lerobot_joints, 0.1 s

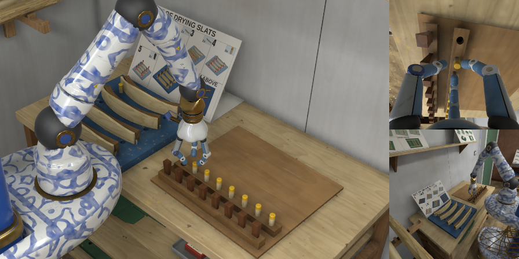R joints 18 34 5 121 -7 24 17, 441 -90 90, 2 0 -100, 91 -41 2, 32, tips 0 -24 146, 21 12 147, -21 12 147. Torso joints 560. Base. Camera -571 -1032 1240, 59 54 -60, 69 -73 2
{"j1.pos": 17.7, "j2.pos": 34.0, "j3.pos": 5.1, "j4.pos": 121.2, "j5.pos": -7.1, "j6.pos": 24.1, "j7.pos": 17.0, "grip.pos": 23, "thumb_x.pos": 0.0, "thumb_y.pos": -24.1, "thumb_z.pos": 146.4, "index_x.pos": 20.8, "index_y.pos": 12.2, "index_z.pos": 146.6, "middle_x.pos": -20.6, "middle_y.pos": 12.2, "middle_z.pos": 146.6, "t1.pos": 560.1, "forward.pos": 0.0, "left.pos": 0.0, "turn_left.pos": 0.0}

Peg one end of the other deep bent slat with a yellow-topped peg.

{"j1.pos": 17.2, "j2.pos": 35.5, "j3.pos": 4.7, "j4.pos": 121.3, "j5.pos": -7.3, "j6.pos": 22.5, "j7.pos": 17.2, "grip.pos": 22, "thumb_x.pos": 0.0, "thumb_y.pos": -23.6, "thumb_z.pos": 146.4, "index_x.pos": 20.9, "index_y.pos": 12.4, "index_z.pos": 146.5, "middle_x.pos": -20.6, "middle_y.pos": 12.4, "middle_z.pos": 146.5, "t1.pos": 560.1, "forward.pos": -0.1, "left.pos": -0.1, "turn_left.pos": 0.0}
